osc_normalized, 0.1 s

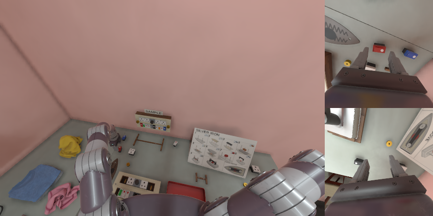R 240 -608 151, 0 0 -100, 94 33 0, 58. L 525 391 76, 1 0 -100, 100 0 1, 58. Base. Camera 28 1 914, 77 2 -64, 2 -100 0

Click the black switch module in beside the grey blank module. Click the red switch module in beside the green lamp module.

[-0.132, -0.121, -0.030, -0.001, 0.002, -0.155, -0.23, 0.000, 0.000, 0.000, 0.000, 0.000, 0.000, -0.23, 0.000, 0.000, 0.000]
